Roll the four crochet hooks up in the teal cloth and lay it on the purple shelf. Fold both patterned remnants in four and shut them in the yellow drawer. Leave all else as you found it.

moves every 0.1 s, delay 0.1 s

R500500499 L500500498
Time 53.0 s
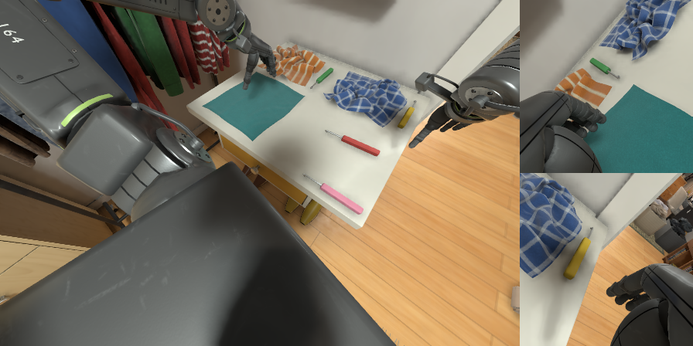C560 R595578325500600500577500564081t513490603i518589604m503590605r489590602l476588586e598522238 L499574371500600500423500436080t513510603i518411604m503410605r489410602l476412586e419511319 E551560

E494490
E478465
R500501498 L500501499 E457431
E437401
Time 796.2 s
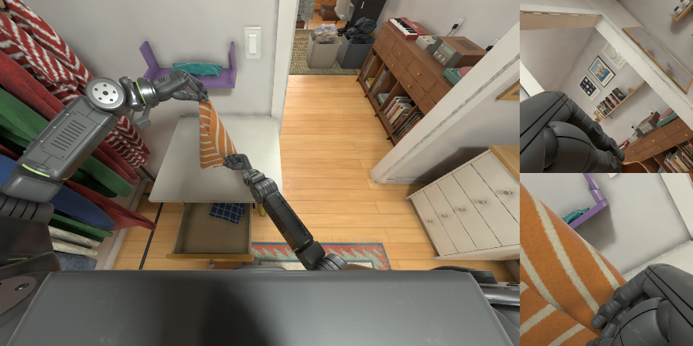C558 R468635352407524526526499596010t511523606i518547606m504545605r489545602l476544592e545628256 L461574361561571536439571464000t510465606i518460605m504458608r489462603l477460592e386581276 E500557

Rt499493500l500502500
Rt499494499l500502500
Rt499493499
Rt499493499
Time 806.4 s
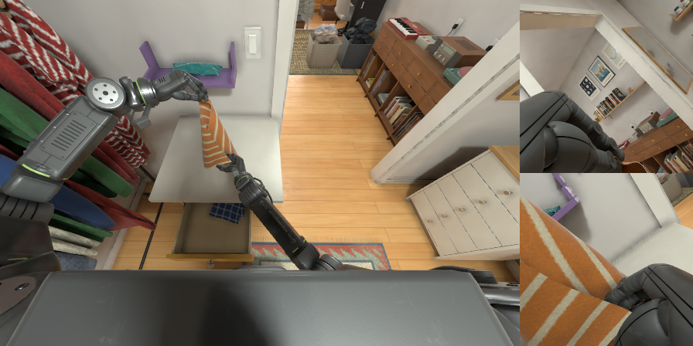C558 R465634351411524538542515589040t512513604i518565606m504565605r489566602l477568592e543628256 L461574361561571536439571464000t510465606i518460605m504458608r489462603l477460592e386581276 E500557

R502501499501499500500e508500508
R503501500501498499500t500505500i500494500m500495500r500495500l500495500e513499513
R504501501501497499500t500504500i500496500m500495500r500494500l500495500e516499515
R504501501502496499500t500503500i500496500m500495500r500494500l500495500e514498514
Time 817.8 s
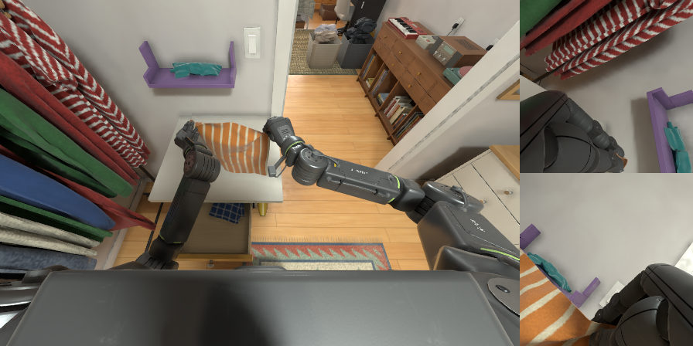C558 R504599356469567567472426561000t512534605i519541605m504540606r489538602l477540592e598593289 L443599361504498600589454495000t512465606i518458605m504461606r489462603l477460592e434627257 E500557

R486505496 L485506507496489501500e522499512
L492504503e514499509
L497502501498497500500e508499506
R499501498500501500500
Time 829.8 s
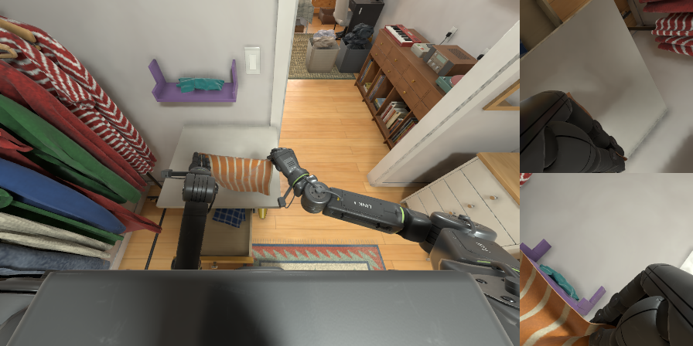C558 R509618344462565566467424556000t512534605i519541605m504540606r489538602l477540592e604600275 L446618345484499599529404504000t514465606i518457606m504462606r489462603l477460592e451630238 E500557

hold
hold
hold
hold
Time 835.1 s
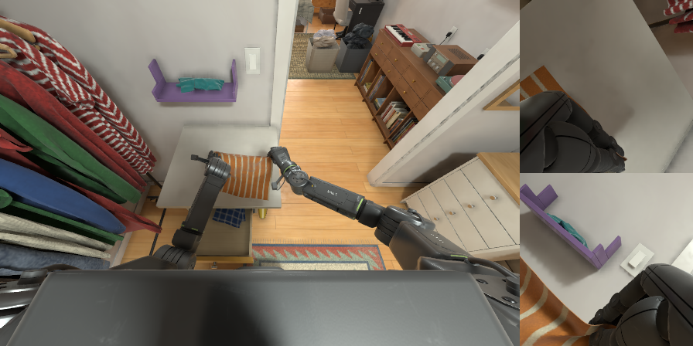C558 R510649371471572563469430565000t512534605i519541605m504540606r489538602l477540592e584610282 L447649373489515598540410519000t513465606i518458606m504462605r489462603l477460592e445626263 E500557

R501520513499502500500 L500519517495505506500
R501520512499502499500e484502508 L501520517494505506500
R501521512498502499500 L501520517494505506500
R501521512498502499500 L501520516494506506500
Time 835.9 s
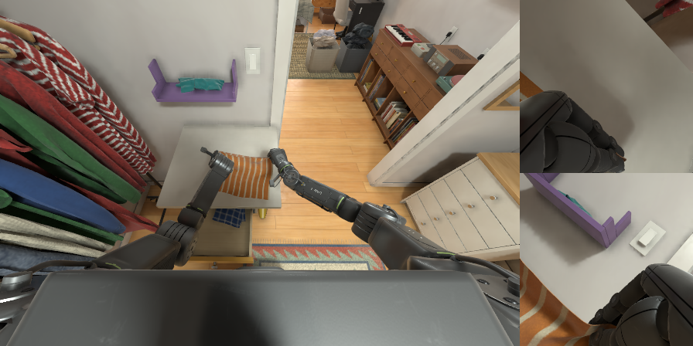C558 R511662379474574562471433568000t512534605i519541605m504540606r489538602l477540592e574613285 L448662384497526597553419523000t513465606i518458606m504462605r489462603l477460592e446621275 E500557

L501504502
hold
hold
hold
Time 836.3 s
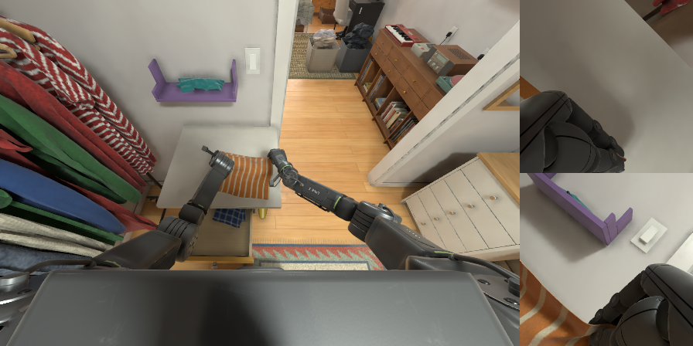C558 R511663380475574562471433569000t512534605i519541605m504540606r489538602l477540592e572613286 L448663385498527596555420524000t513465606i518458606m504462605r489462603l477460592e447620278 E500557

R500501499 L500500499
hold
R500501497 L499501497500500501500
R499503493500501500500 L499502494499501501500
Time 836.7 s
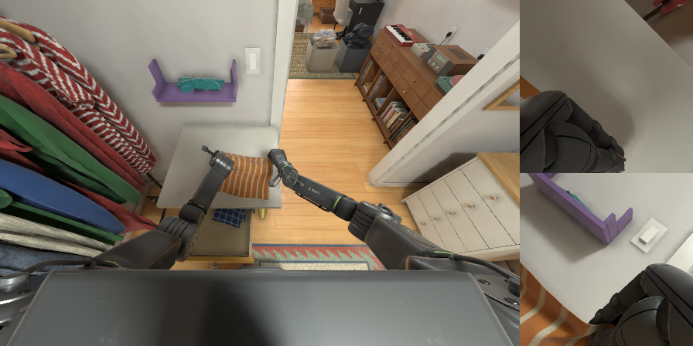C558 R511663380475574562471433569000t512534605i519541605m504540606r489538602l477540592e572613286 L448663385498528596555420524000t513465606i518458606m504462605r489462603l477460592e447620278 E500557

R498505487 L498504490498502502500e492503494
R496507480501502501500 L497505486497503502500
R495508476502502501500 L495506483497503502500
R495509474502502501500 L495506481497503502500
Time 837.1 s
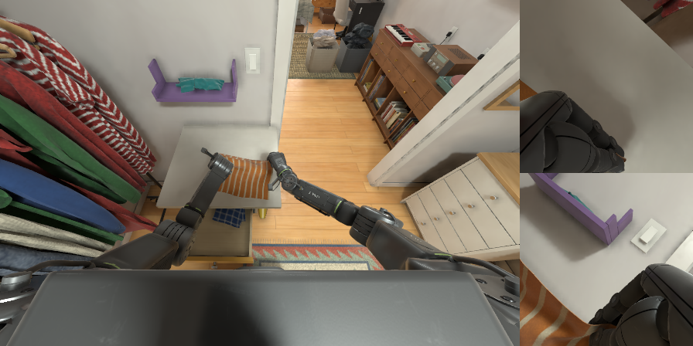C558 R510665375476574563473433569000t512534605i519542605m504540606r489538602l477540592e573615282 L447665381500531595557422525000t513465606i518458606m504462605r489462603l477460592e444622274 E500557

R495509474502501501500 L495506480497503502500
R495510474502501501500 L495507480496503502500
R495512474502501501500 L495509481496503502500
R495513475503502501500 L495511481497503502500
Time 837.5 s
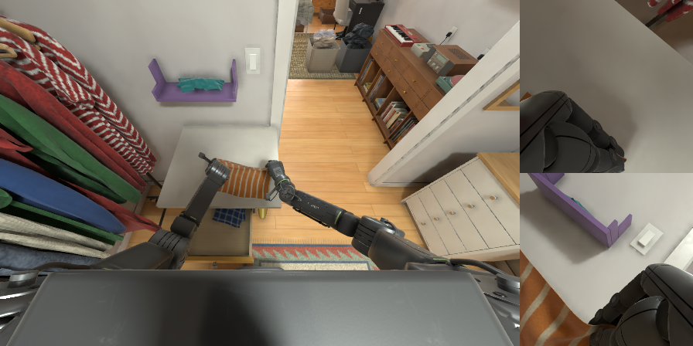C558 R508668366476572565475431567000t512534605i519542605m504540606r489538602l477540592e574618277 L445667374503535594560424526000t513465606i518458606m504462605r489462603l477460592e441624269 E500557

R495515476503502501500 L496513480497503502500
R495516477503502501500 L496513480498503502500
R495516477503501501500 L495513480497503502500
R495517477503501501500 L495513480497502502500
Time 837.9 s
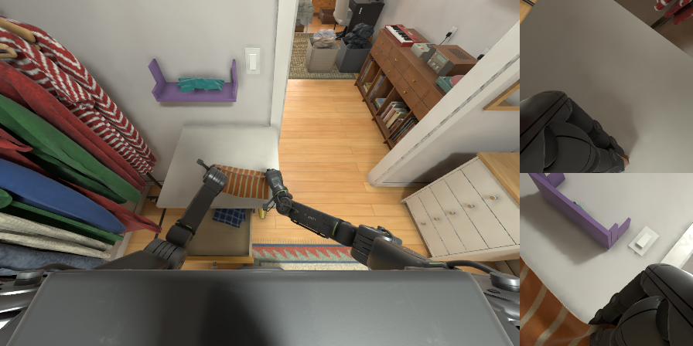C558 R506673358477569568477428566000t512534605i519541605m504540606r489538602l477540592e572621273 L444671367506538592562426526000t513465606i518458606m504462605r489462603l477460592e438626263 E500557

R495517477503502501500 L496513481497502502500
R496519478503502501500 L496515481498503502500
R496520480503502501500 L496516483498504502500e490501490
R496521481503502501500 L496518483497504502500e490500491
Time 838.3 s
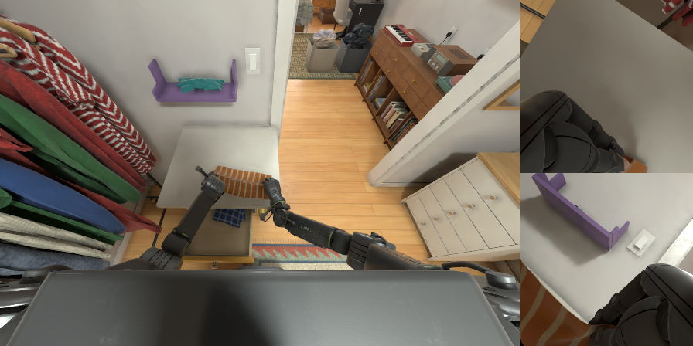C558 R505678352477567571479426564000t512534605i519541605m504540606r489538602l477540592e569623270 L442676362507541591565429527000t513465606i518458606m504462605r489462603l477460592e437627259 E500557

R496520483502502500500 L496516486497503502500
R496516486502502500500 L497514488497503502500
R497512490 L499510491
hold
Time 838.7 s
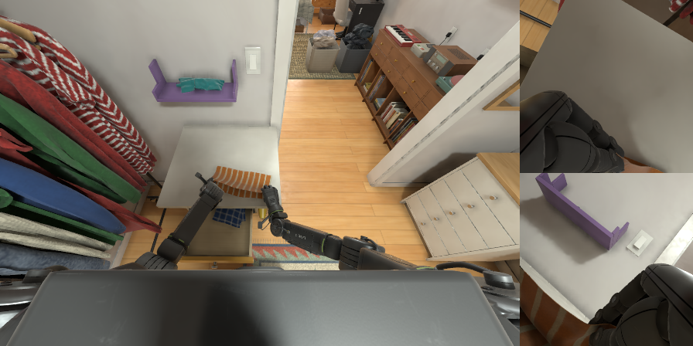C558 R504684346479565573481424562000t512534605i519541605m504540606r489538602l477540592e563625268 L441681357510544589567431526000t513465606i518458606m504462605r489462603l477460592e434627256 E500557

hold
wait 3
R501501500
R502502500 L501500500
hold
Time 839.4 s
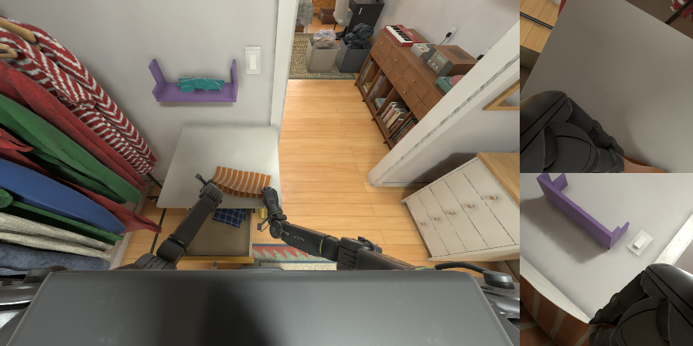C558 R504685346479565573481424562000t512534605i519541605m504540606r489538602l477540592e563625267 L441682356510544589568431526000t513465606i518458606m504462605r489462603l477460592e434627256 E500557

hold
R500501500
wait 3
R501503499 L501502499
R501505498501500501500 L501503498500500501500
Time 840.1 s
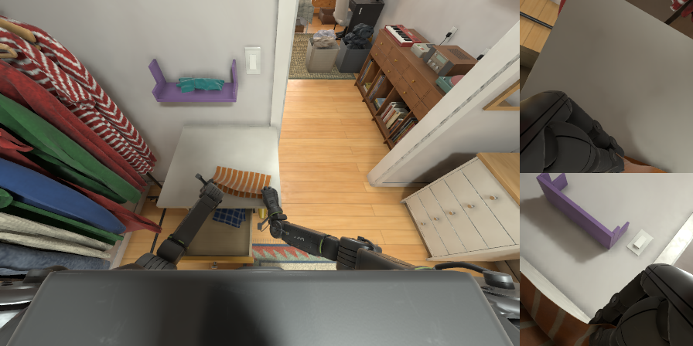C558 R504685346479565573481424562000t512534605i519541605m504540606r489538602l477540592e563625268 L441682357510544589568431526000t513465606i518458606m504462605r489462603l477460592e434627256 E500557

R501508497 L500505498499499501500
R501510496501499500500 L500507497
R500512495501499500500 L500507497499498501500
R500512495502499500500 L501507496
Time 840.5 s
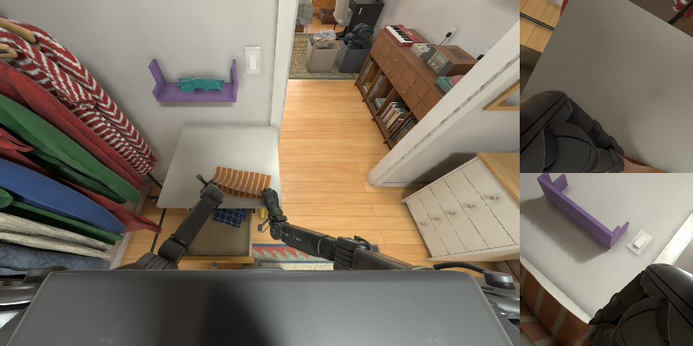C558 R504687345478564574481423561000t512534605i519541605m504540606r489538602l477540592e561625268 L441683356509545589568432528000t513465606i518458606m504462605r489462603l477460592e435627256 E500557

R500512495502499501500 L500507496499498501500
R500512496501498500500 L500508496
R500510497 L500506497499499501500
R500508497501499500500 L501505498499499501500
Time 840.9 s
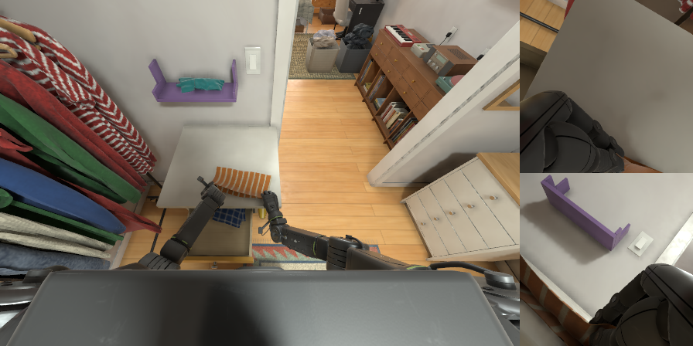C558 R504691344476562575480422559000t512534605i519541605m504540606r489538602l477540592e556625268 L441686355507546588568433530000t513465606i518458606m504462605r489462603l477460592e436627256 E500557

hold
hold
hold
hold
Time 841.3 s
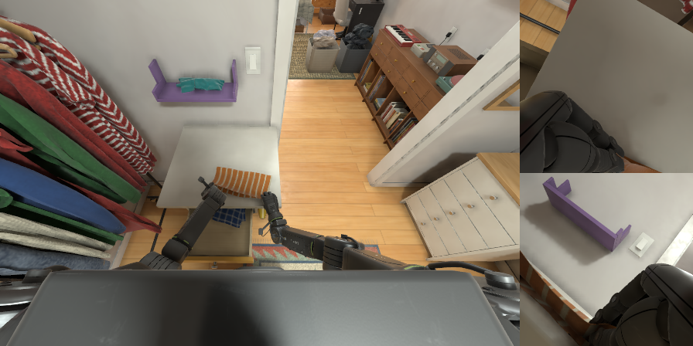C558 R504692343476562575480421558000t512534605i519541605m504540606r489538602l477540592e553625269 L441687355506547588568434531000t513465606i518458606m504462605r489462603l477460592e437627256 E500557

R500501500t502512496i498494498m499498498r500503501l499502500 Lt501486495i499507497m500501499r500498500l499498500
Rt501498499i499507501m499510500r499511502l496511502 L501500499t500501499i500493501m499488501r500491501l496489502
R500500501t501482500i500521501m499522501r499522501l498523501 L502499499t500518500i500479501m499476501r500475501l498477501
R500499502t501477499i500524500m500523500r500524500l500524500 L502498499t500524499i500475500m500475501r500476500l500476500
R500498502t501480500i499520499m501515499r501516499 L503497500t500523499i499480499m500484499r501484499
R500498501t500485500m501510499r501509499l501509499 L503497500t500512498i499489498m500490499r501491499l501491499
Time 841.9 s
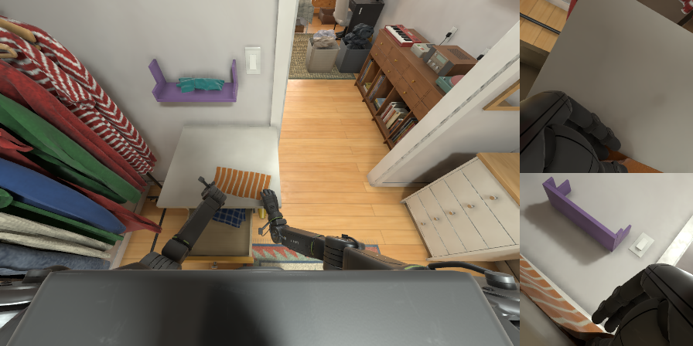C558 R503691343476562575480421558021t512524604i519557607m503558607r488558603l474560593e554625269 L441686355506547588568434531023t513478606i518442607m503442606r489441604l474440593e437627256 E500557

R500499501t500485500i499505499r501506499l502505499 L503497500t500504499r500494499l502495499
R500499501t500486500 L503498500
R500499501t500486500 L503498500l501498499
R500499501t500486500 L503497500
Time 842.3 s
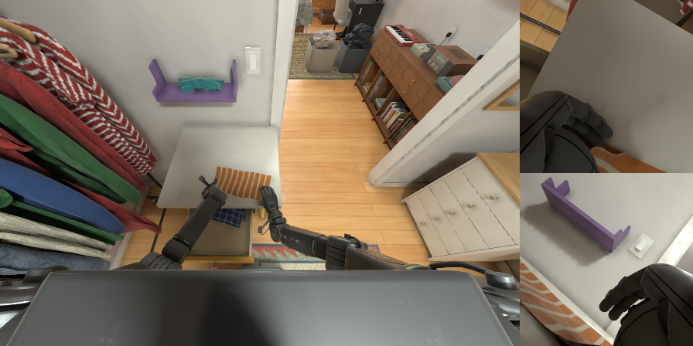C558 R503690344476562575480421558040t513515604i517568605m504568605r490568602l476569592e555625269 L442685355506547588568434531045t513489604i517432605m503432605r489432602l477431592e437627256 E500557

R500499501 L503497500
R500499501t500488500 L502497499
R500499501 L502498499
R500499501 L502498499
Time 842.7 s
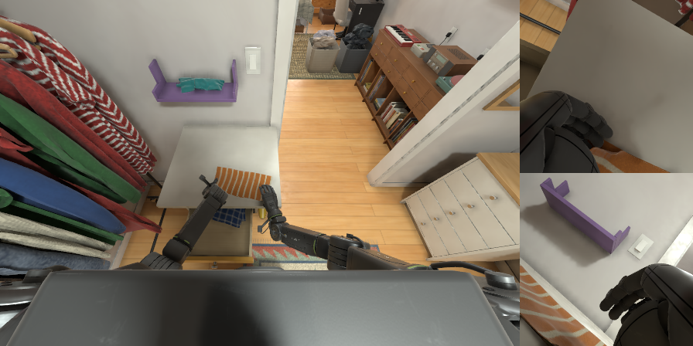C558 R503689345476562575480421558047t512509604i517568605m504568605r490569602l477570592e557625269 L443684355506547588568434531045t513489604i517431605m503432605r489431602l477430591e437627256 E500557

Rt501493500 L502498500
R501500500t501495500 L502498500
Rt501496500 L502499500
Rt500498500
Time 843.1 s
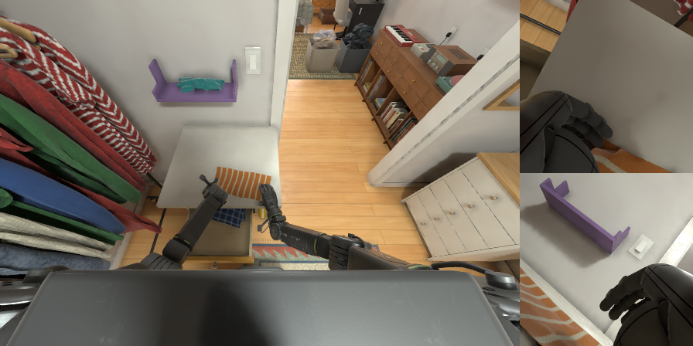C558 R503688346476562575480421558050t513506604i517568605m504568605r490569602l477570592e557625269 L443683355506547588568434531045t513489604i517431605m503432605r489431602l477430591e437627256 E500557

Rt500499500
Rt499500500
Rt500501500
Rt500502500
R500501500t500503500
Rt500504500
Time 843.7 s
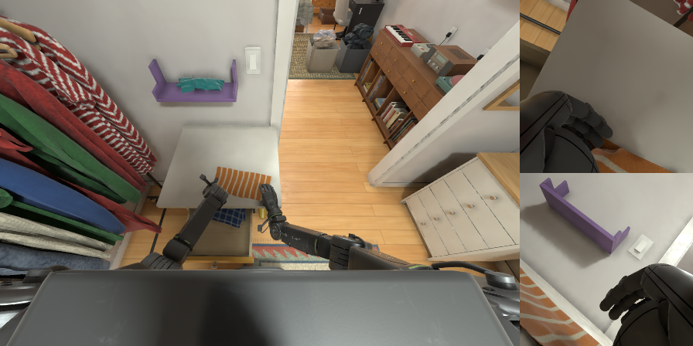C558 R503688345476562575480421558049t513507604i517568605m504568605r490569602l477570592e558625269 L443683355506547588568434531045t513489604i517431605m503432605r489431602l477430591e437627256 E500557

hold
hold
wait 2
R501502498 L499500498
R502502497 L497500497
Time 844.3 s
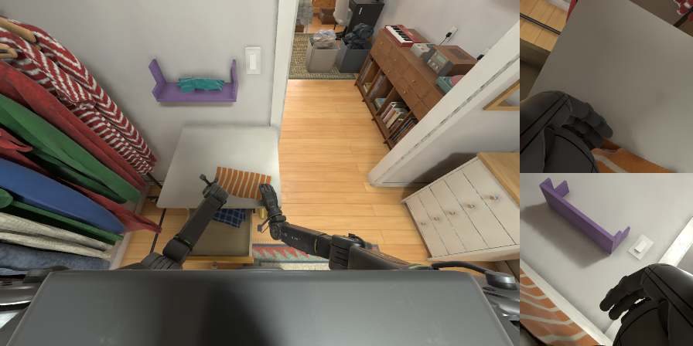C558 R503688346476562575480421558046t513510604i517568605m504568605r490569602l477570592e558625269 L443683355506547588568434531045t513489604i517431605m503432605r489431602l477430591e437627256 E500557

R502501496 L495500495
R502501495 L494500494
R503501494 L493500493
R503501494 L492500493
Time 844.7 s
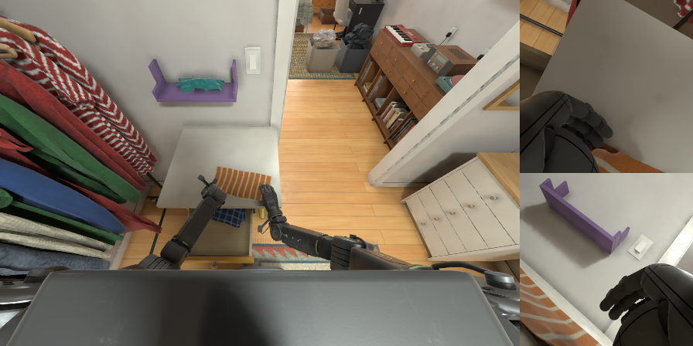C558 R503688344476562575480421558046t513510604i517568605m504568605r490569602l477570592e559625268 L442683354506547588568434531045t513489604i517431605m503432605r489431602l477430591e436628254 E500557

R503501494 L492499493501501501500
R503501494 L492498493502502502500
R503502493 L492496492506504505500
R503502493 L492495492509507507500
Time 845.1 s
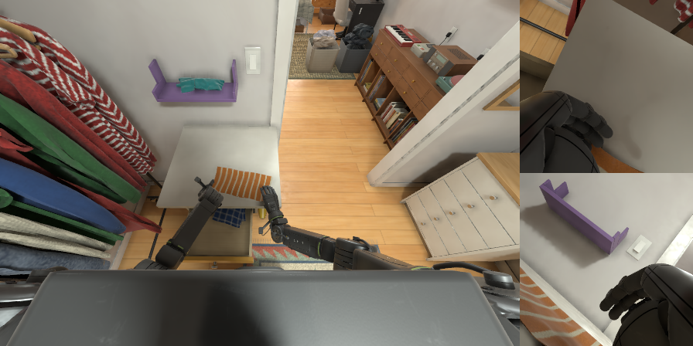C558 R504688343476562575480421558046t513510604i517568605m504568605r490569602l477570592e560625267 L439682352507546588569434530045t513489604i517431605m503432605r489431602l477430591e433628252 E500557

R503502493 L493493493512509509500
R503501494 L494493493512510510500e484498484
R503501494 L494492493512509511500e484497485
R503501494 L493492493513509510500
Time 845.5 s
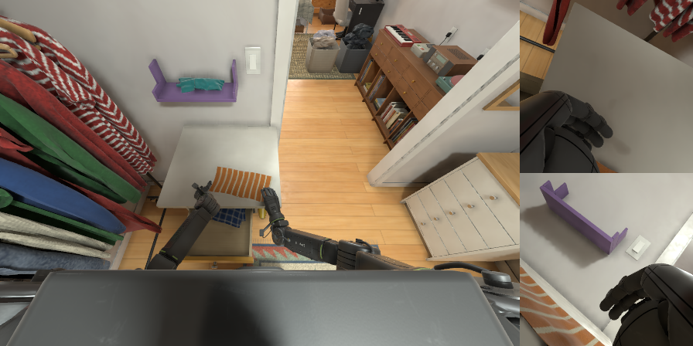C558 R505688340476562575480421558046t513510604i517568605m504568605r490569602l477570592e562625266 L436679350511537592577439515045t513489604i517431605m503432605r489431602l477430591e429627246 E500557

R503501494 L493492493513510510500
R504501493 L493492493513510510500
R504499493499499500500 L493492493512510511500
R505497492498498500500 L494492493512510511500
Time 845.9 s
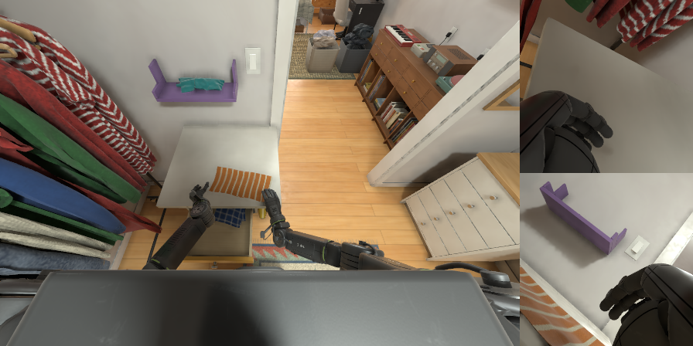C558 R506687339476562575480421558046t513510604i517568605m504568605r490569602l477570592e564625265 L434676348518524595585448497045t513489604i517431605m503432605r489431602l477430591e425626241 E500557

R506494492497498499500 L495493494510509512500
R507491492496497499500 L496493496509509513500
R507489492495497499500 L497494498507508514500
R508488492495496499500 L497494499506508515500
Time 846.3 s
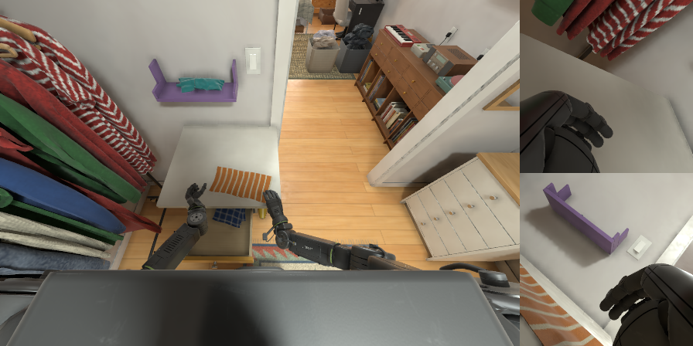C558 R508685336475565572478424561046t513510604i517568605m504568605r490569602l477570592e571625263 L432673346526516595591462482045t513489604i517431605m503432605r489431602l477430591e421625239 E500557

R508488493496496498500 L498494499505508516500
R508488494496496498500 L497494499505508517500
R508488498495495498500 L498494499505508517500
R508487502494494497500e525487505 L498494500505507516500
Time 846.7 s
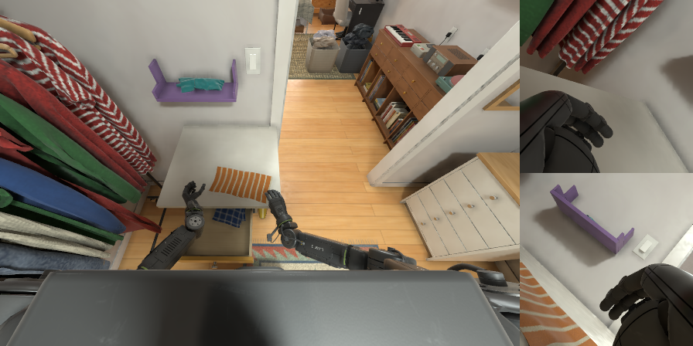C558 R510681334474569567473428564046t513510604i517568605m504568605r490569602l477570592e580623261 L431670346532515593594481470045t513489604i517431605m503432605r489431602l477430591e418624239 E500557

R508487505494493496500e525486507 L498493500505507516500
R508486506494492496500 L498493500505507516500
R508487506493492497500 L497493500505508517500
R509486506493492497500 L497493499505508517500
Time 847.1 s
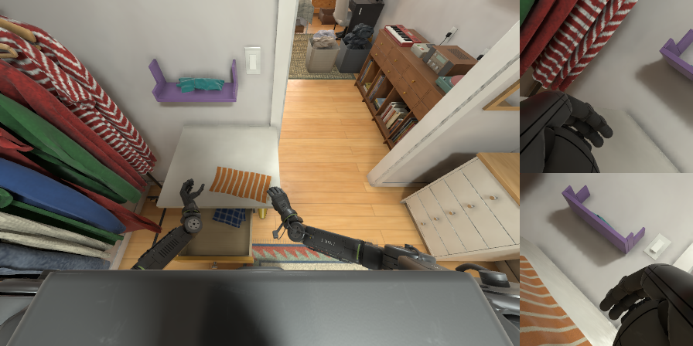C558 R512677335472575559465434567046t513510604i517568605m504568605r490569602l477570592e588619263 L430668346537517591592502462045t513489604i517431605m503432605r489431602l477430591e415622240 E500557

R509486505493492496500 L497494499505508516500
R508486505494492496500 L498494499505508516500
R508486505494492496500 L498494500505507516500
R508486505494492497500 L498493500505507516500
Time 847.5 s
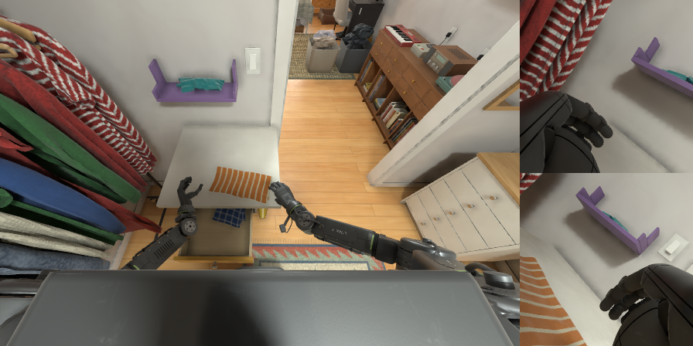C558 R515671337470582549455443568046t513510604i517568605m504568605r490569602l477570592e596612266 L429665346543521588585525453045t513489604i517431605m503432605r489431602l477430591e410620242 E500557

R508487505493492497500 L498493499504508517500
R508487505493492497500 L498493499504508516500
R506489504494493497500 L498495499504506514500
R506491503496495497500 L498497499503505510500
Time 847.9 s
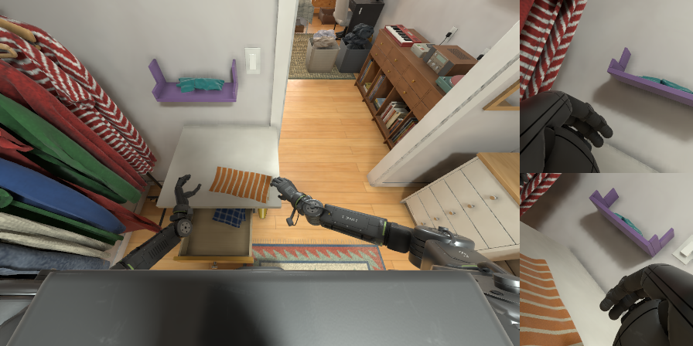C558 R517667338470586541447449568046t513510604i517568605m504568605r490569602l477570592e600607271 L429663346546525585575541448045t513489604i517431605m503432605r489431602l477430591e407618243 E500557

R504495502 L499498499502503506500
R503498501499499499500
R501500500
hold
